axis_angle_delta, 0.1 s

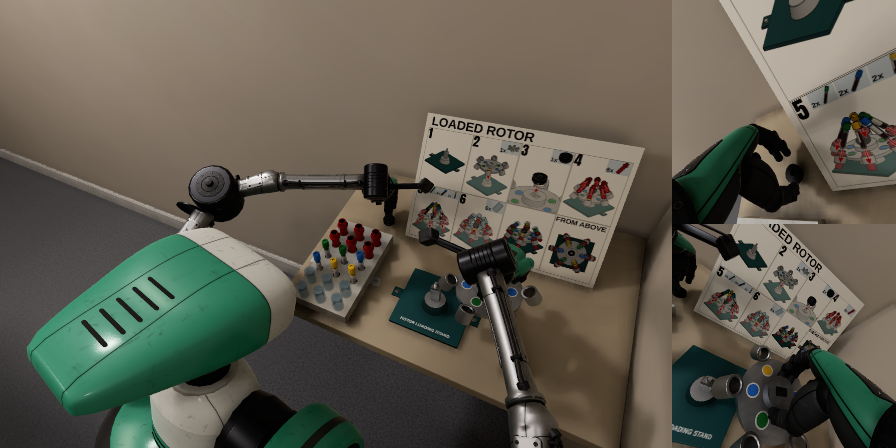R 567 -264 111, 0 -1 -100, 100 1 0, 40, tips 15 20 124, 24 75 126, 6 74 125, -10 42 57, -22 41 51. L 700 52 13, -1 -1 -100, -87 -50 1, 38, tips 15 -20 124, 24 -73 125, 6 -74 125, -10 -41 66, -21 -39 60. Base. Camera 85 -391 806, 47 49 -73, 62 -78 -12

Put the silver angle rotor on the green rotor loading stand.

right position: -1.2 5.2 1.5; rotation: 0.08 0.00 -1.00 6.5; gripper: 2.5; thumb: 0.4 3.6 -1.2; index: -0.2 -2.0 -0.5; middle: 0.0 -1.8 -0.6; ring: 0.0 0.0 0.0; little: 0.1 -0.1 0.1
left position: 0.0 0.0 0.0; rotation: -0.77 -0.63 -0.10 0.1; gripper: 3.8; thumb: 0.0 0.0 0.0; index: 0.0 0.1 0.0; middle: 0.0 0.0 0.0; ring: 0.0 0.0 0.0; little: 0.0 0.1 0.0
base: 0.0 0.0 0.0
